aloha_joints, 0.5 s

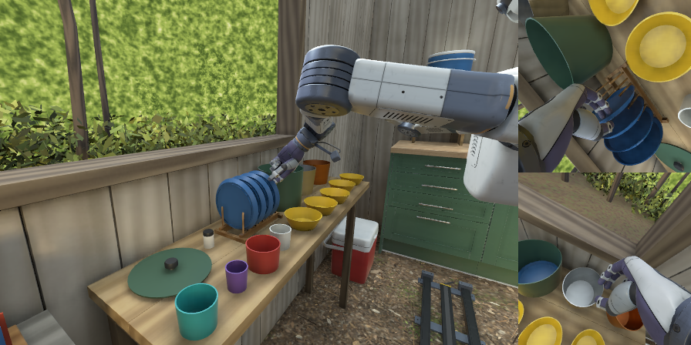R joints 77 52 -51 91 72 -80 37, 638 -280 285, 0 26 -97, 100 0 0, 20, tips 15 29 125, 24 65 126, 6 64 125, -10 40 67, -21 39 60. L joints 101 24 -110 99 56 -76 -3, 623 136 156, 43 74 -52, -48 68 56, 11, tips 15 -34 124, 23 -61 125, 6 -60 125, -10 -41 66, -21 -39 60. Torso joints 654. Base. Camera 226 785 362, 55 -80 -24, -82 -57 0
[1.771, 0.427, -1.913, 1.719, 0.976, -1.330, -0.052, 0.12, 0.015, -0.034, 0.124, 0.023, -0.061, 0.125, 0.006, -0.060, 0.125, -0.010, -0.041, 0.066, -0.021, -0.039, 0.060, 1.348, 0.912, -0.888, 1.582, 1.259, -1.402, 0.643, 0.21, 0.015, 0.029, 0.125, 0.024, 0.065, 0.126, 0.006, 0.064, 0.125, -0.010, 0.040, 0.067, -0.021, 0.039, 0.060, 0.654, 0.000, 0.000, 0.000]

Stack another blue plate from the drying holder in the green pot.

[1.768, 0.430, -1.915, 1.718, 0.973, -1.326, -0.054, 0.00, 0.015, -0.040, 0.124, 0.023, -0.053, 0.125, 0.006, -0.051, 0.126, -0.010, -0.041, 0.066, -0.021, -0.039, 0.060, 1.348, 0.912, -0.888, 1.582, 1.259, -1.402, 0.643, 0.21, 0.015, 0.029, 0.125, 0.024, 0.064, 0.125, 0.006, 0.064, 0.126, -0.010, 0.041, 0.066, -0.022, 0.039, 0.060, 0.655, 0.000, 0.000, 0.000]
